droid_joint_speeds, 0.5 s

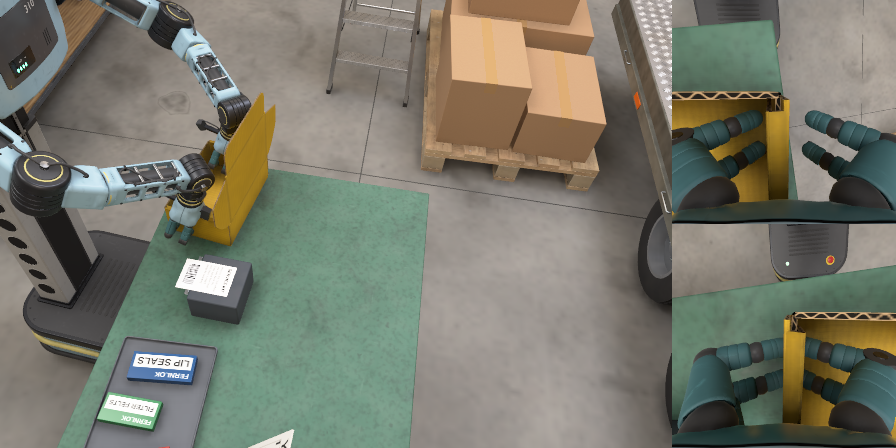R joints 70 23 -100 70 88 -79 -39, 452 -126 9, -26 -4 -97, 4 100 -5, 3, tips 19 -3 104, 19 16 106, -19 15 108, -19 -4 105. L joints 55 17 -73 63 61 -96 -50, 467 132 9, -25 14 -96, 8 99 13, 36, tips 19 26 111, 19 -27 111, -19 -27 111, -19 27 111. Torso joints 798. Base. Camera 946 -888 1135, -10 62 -78, 97 23 6

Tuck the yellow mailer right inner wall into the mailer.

[0.00, 0.01, 0.00, 0.01, 0.00, 0.00, 0.00, 0.87, 0.000, -0.067, 0.042, 0.000, 0.002, 0.009, 0.000, 0.002, 0.005, 0.000, -0.054, 0.044, 0.00, 0.00, 0.00, 0.01, 0.00, 0.00, 0.01, 0.67, 0.000, 0.000, 0.000, 0.000, 0.000, 0.000, 0.000, 0.000, 0.000, 0.000, 0.000, 0.000, 0.000, 0.000, 0.000, 0.000]
